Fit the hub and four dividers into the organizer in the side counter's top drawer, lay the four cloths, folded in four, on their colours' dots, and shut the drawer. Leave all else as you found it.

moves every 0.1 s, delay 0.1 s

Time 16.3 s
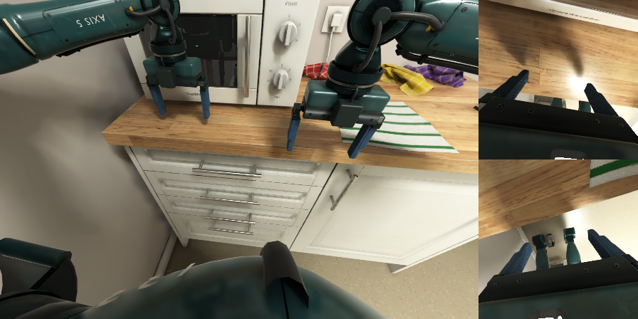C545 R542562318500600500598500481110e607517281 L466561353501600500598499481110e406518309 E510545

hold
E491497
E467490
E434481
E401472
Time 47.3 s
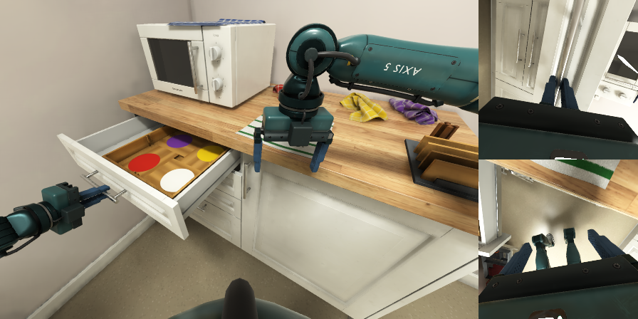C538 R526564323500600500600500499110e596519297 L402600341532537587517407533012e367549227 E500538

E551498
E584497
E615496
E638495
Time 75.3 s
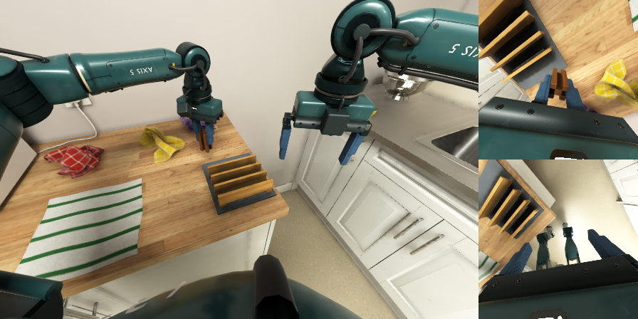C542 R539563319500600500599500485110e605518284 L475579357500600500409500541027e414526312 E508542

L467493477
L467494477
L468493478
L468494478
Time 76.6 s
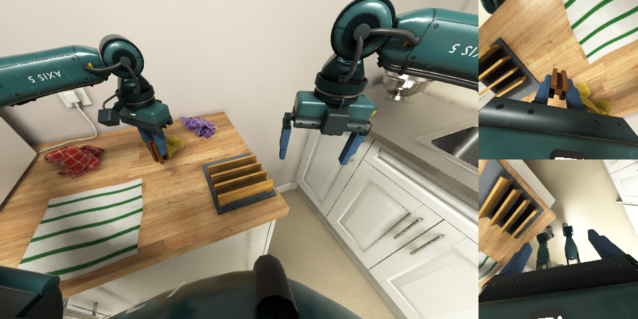C542 R539563319500600500599500485110e604518285 L449574340500600500409500541027e389527294 E508542

B500500525
B500500533
B500500541
B500500548
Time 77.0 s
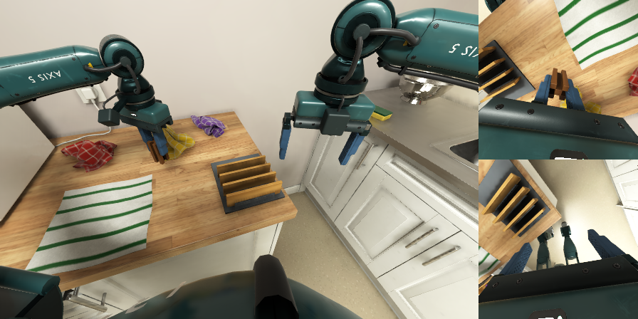C542 R539563319500600500599500485110e604518284 L449574340500600500409500541027e389527295 E508542

B500500555
B500500562
B500500568
B500500572
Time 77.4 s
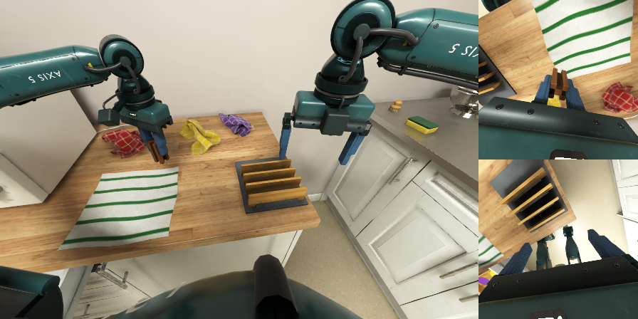C542 R539563319500600500599500485110e603518287 L449574340500600500409500541027e387527292 E508542

B500500577
B500500580
B500500582
B500500585
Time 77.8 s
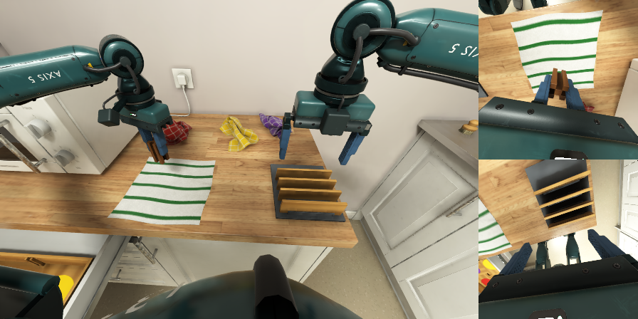C542 R539563319500600500599500485110e602518288 L449574340500600500409500541027e387527291 E508542

B500500584
B500500583
B500500584
B500500581
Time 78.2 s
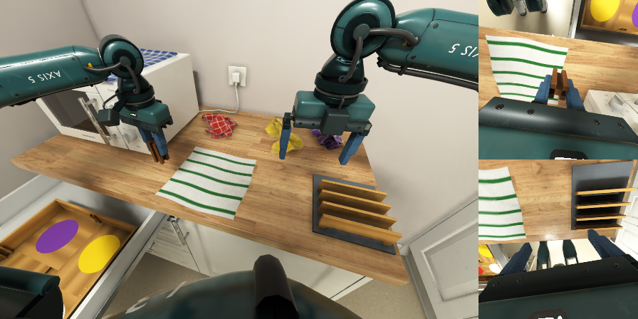C542 R539563319500600500599500485110e602518288 L449574340500600500409500541027e387527291 E508542

B500500578
B500500576
B500500571
B500500565
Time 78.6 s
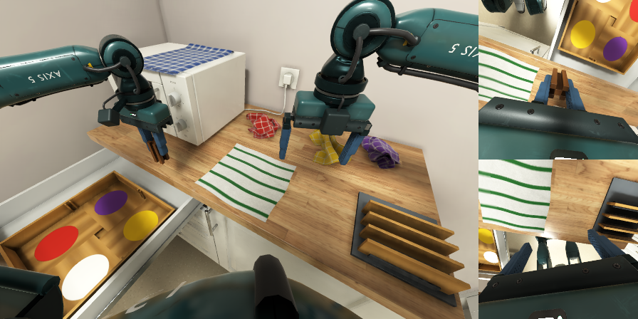C542 R539563319500600500599500485110e603518287 L449574340500600500409500541027e387527292 E508542

B500500559
B500500553
B500500546
B500500538
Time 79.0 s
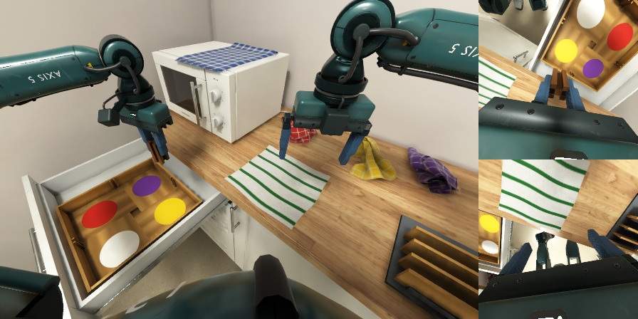C542 R539563319500600500599500485110e604518284 L449574340500600500409500541027e389527294 E508542

B500500530
B500500522
B500500513
hold
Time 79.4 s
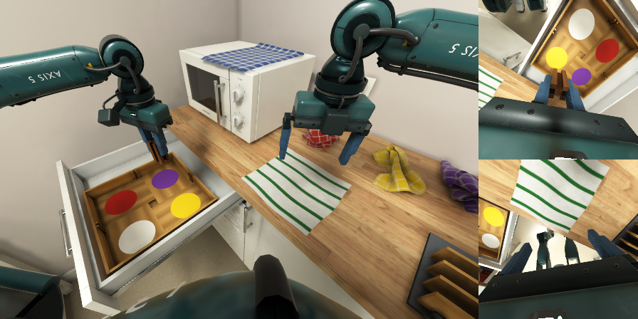C542 R539563319500600500599500485110e604518285 L449574340500600500409500541027e389527294 E508542

hold
L499501500
L495508502500503500500
L489517503500507500500
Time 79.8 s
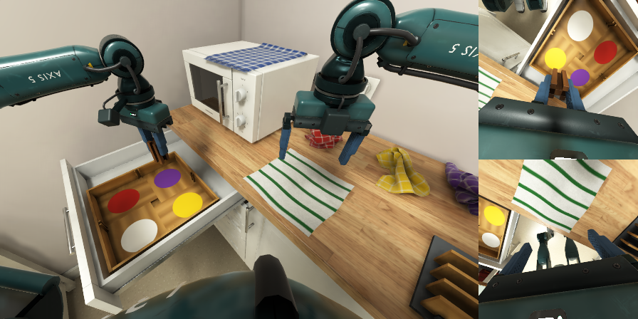C542 R539563319500600500599500485110e604518284 L449574340500600500409500541027e389527294 E508542

L482526505500510500500
L478531507500512500500
L476535507500514500500
L476536507500515500500
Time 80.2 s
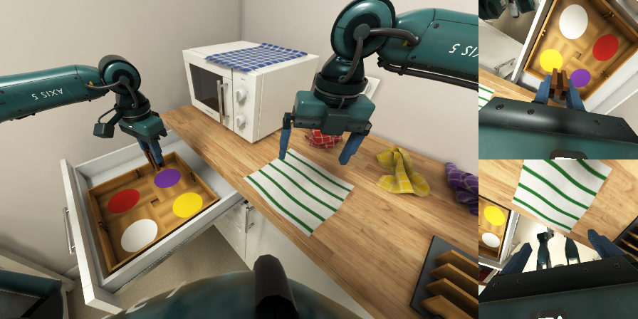C542 R539563319500600500599500485110e605518284 L442584342500600500415501553027e386531292 E508542

L476535507500514500500
L477535507500513501500
L478536507500512501500
L480537506500510500500
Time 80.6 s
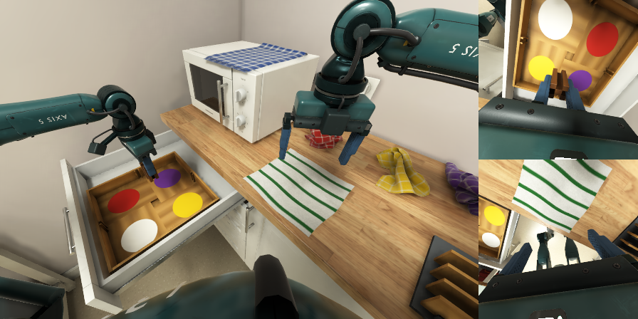C542 R539563319500600500599500485110e605518284 L431601346500600499429500571027e383538289 E508542

L484539505500506500500e498509499
L488540504e502507503
L492541503
L494539502
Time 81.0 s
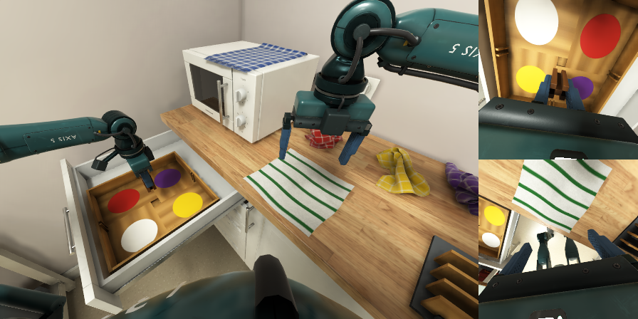C542 R539563319500600500599500485110e605518284 L425618348500600499435500576027e383542290 E508542

L496533501
L498523500
L501511500
L501503500
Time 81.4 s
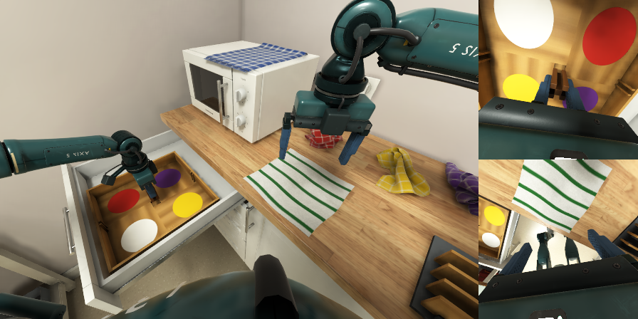C542 R539563319500600500599500485110e605518284 L423631348500600499435500576027e385546291 E508542

hold
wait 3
L499499500
hold
hold
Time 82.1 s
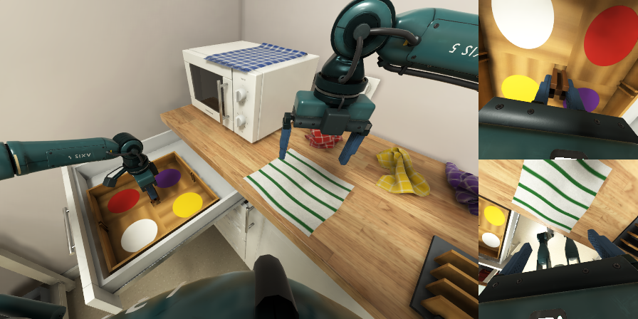C542 R539563319500600500599500485110e604518284 L423631348500600500435500576027e385546291 E508542

hold
L499502500
L499505500
L498506500
L498505501
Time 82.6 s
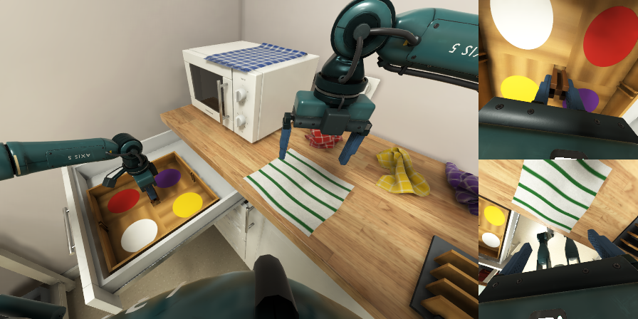C542 R539563319500600500599500485110e605518284 L423632348500600500435500576027e385546291 E508542

hold
hold
hold
L500501500
L500502500
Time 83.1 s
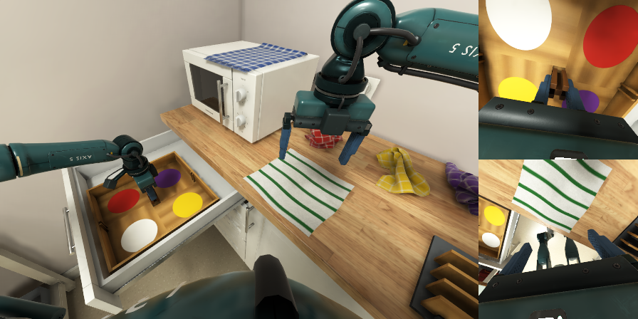C542 R539563319500600500599500485110e604518284 L423633349500600500435500576027e385547291 E508542

L500503500
L500504500
L500504500
L500503500
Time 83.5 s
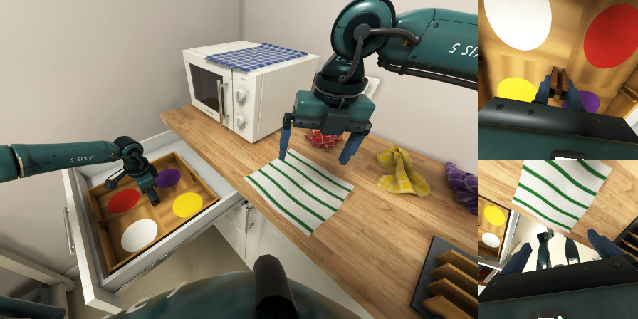C542 R539563319500600500599500485110e604518284 L423634349500600500435500576027e385547292 E508542

L500503500
L500503500
L500503500
L500503500
